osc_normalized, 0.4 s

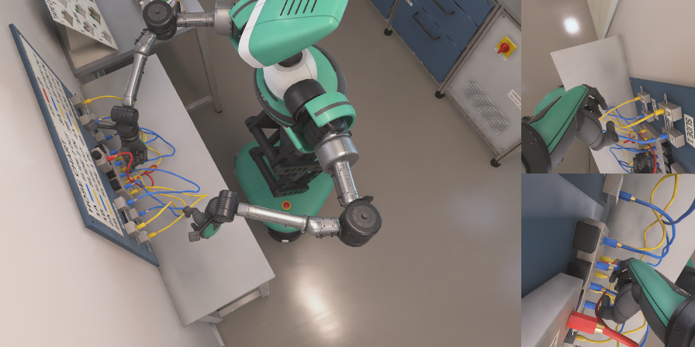R 606 -27 971, 37 76 -53, -9 -54 -84, 16, tips 17 26 107, 17 69 107, 6 44 74, -10 40 66, -21 39 59. L 494 244 1087, 47 -72 -51, 0 -57 82, 14, tips 18 -27 106, 17 -68 108, 6 -43 74, -10 -40 66, -21 -39 59. Base. Camera 428 619 2209, -15 -33 -93, -88 47 -2

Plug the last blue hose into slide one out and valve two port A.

[-0.180, -0.005, 0.017, 0.004, -0.003, 0.008, 0.73, 0.003, 0.012, -0.004, 0.000, -0.012, 0.004, 0.000, 0.000, 0.000, 0.000, 0.000, 0.000, 0.000, 0.000, 0.000, 0.000, 0.000, 0.000, 0.000, 0.000, 0.000, 0.71, 0.000, 0.000, 0.000, 0.000, 0.000, 0.000, 0.000, 0.000, 0.000, 0.000, 0.000, 0.000, 0.000, 0.000, 0.000, 0.000, 0.000, 0.000]
